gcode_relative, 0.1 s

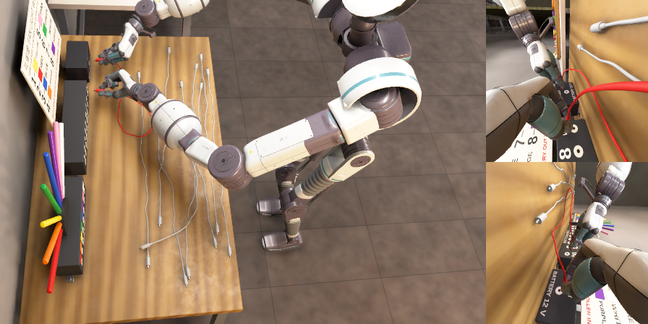R 846 -377 64, 86 7 -51, -1 99 12, 0, tips 19 44 153, 25 71 156, 9 56 79. L 845 -222 63, 86 -7 -51, 1 99 -13, 0, tips 19 -44 153, 25 -72 155, 9 -56 79. Base. Camera 693 1027 1608, -19 -50 -85, -98 13 15

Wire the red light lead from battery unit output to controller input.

T1 G91 G1 X1.9 Y0.4 Z-3.7 A0.1 B0.0 C-0.6 S0.0
T2 G91 G1 X2.3 Y-0.2 Z-3.8 A0.0 B0.1 C0.6 S0.0
